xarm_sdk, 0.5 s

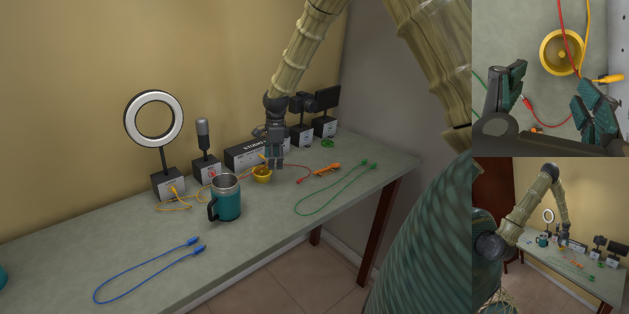R 682 -399 91, 1 0 -100, 73 -68 1, 75. Base. Camera 162 316 624, 61 -61 -51, -72 -69 -4
arm.set_servo_cartesian([682.2, -398.9, 91.0, 179.6, -0.4, 46.8])
arm.set_gripper_position(570)
base.move(0.0, 0.0, 0.0)

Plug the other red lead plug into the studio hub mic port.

arm.set_servo_cartesian([623.5, -485.4, 79.0, 179.5, 0.2, 76.5])
